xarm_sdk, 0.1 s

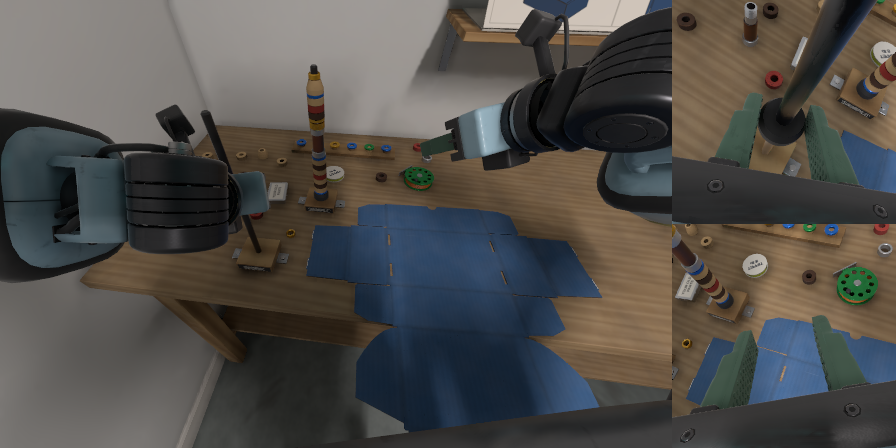R 536 -203 1041, 73 21 -65, 29 -96 1, 44. L 529 117 974, 76 9 -64, 11 -99 0, 35. Base. Head -6 49. Camera 210 -8 1252, 66 -7 -75, -10 -99 0
right.set_servo_cartesian([535.7, -202.6, 1040.9, 179.0, -49.5, 17.6])
right.set_gripper_position(342)
left.set_servo_cartesian([528.8, 117.4, 974.3, -179.8, -50.0, 6.1])
left.set_gripper_position(267)
base.move(0.0, 0.0, 0.0)
head.move(-5.8, 48.7)

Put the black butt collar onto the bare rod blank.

right.set_servo_cartesian([535.8, -202.4, 1041.1, 179.1, -49.5, 17.6])
left.set_servo_cartesian([529.0, 116.8, 922.6, -179.9, -50.0, 6.1])
left.set_gripper_position(244)
head.move(-5.8, 48.6)
